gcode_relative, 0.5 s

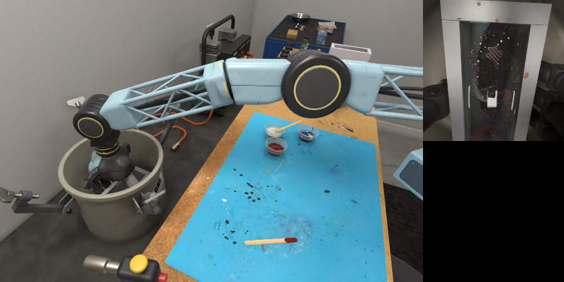R 489 846 786, 0 0 -100, 73 69 0, 74, tips 0 -52 176, 30 46 178, 0 46 178, -30 46 178. Camera -38 775 1395, 71 -29 -64, -35 -94 3

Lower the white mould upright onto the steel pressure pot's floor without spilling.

G91 G1 X0.3 Y0.0 Z3.1 A0.0 B0.0 C0.0 S59.5
